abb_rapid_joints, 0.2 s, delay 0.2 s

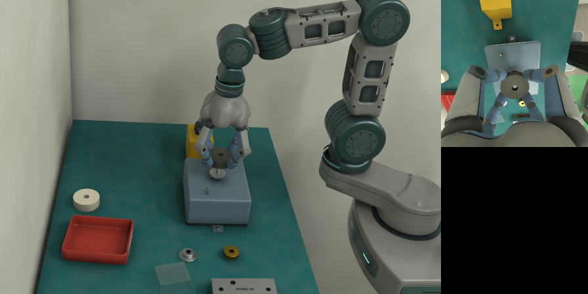R joints 36 -35 -5 119 0 66 -131, 484 -106 141, 0 0 -100, -63 77 0, 50, tips 0 -34 157, 35 0 157, 0 35 157, -34 0 157. Torso joints 561. Base. Camera 681 956 870, -15 -82 -55, -99 11 11
MoveAbsJ [36.1,-34.6,-4.8,119.1,0.2,65.7,-131.0], vmax, fine, tool0;
g_MoveTo 50.4;
Set_thumb [0.0,-34.2,156.7];
Set_index [35.1,0.0,157.3];
Set_middle [0.0,35.2,157.3];
Set_ring [-34.4,0.0,157.0];
Set_torso [561.3];
Set_base [0.0,0.0,0.0];

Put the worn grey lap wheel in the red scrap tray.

MoveAbsJ [31.8,-32.4,-0.1,105.8,0.3,74.4,-129.1], vmax, fine, tool0;
g_MoveTo 35.8;
Set_thumb [0.0,-15.4,149.2];
Set_index [5.1,0.0,143.6];
Set_middle [0.0,5.1,143.5];
Set_ring [-5.3,0.0,143.5];
Set_base [0.2,0.0,0.0];
